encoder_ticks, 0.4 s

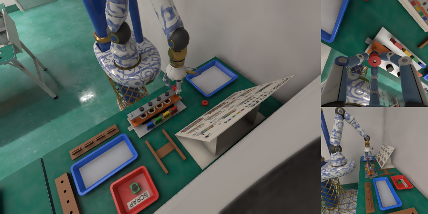R joints -38 14 -24 128 9 40 91, 391 93 120, 0 0 -100, 11 -99 0, 33, tips 0 -26 146, 21 11 145, -21 12 146. Torso joints 518. Base. Camera 746 -204 678, -46 26 -85, 57 82 -5
1618,2209,1772,3500,2148,2503,3083,33,0,-26,146,21,11,145,-21,12,146,518,0,0,2048

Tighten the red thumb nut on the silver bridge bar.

1726,2203,1888,3498,2111,2504,2509,37,0,-27,146,23,13,146,-22,13,145,518,0,0,2048
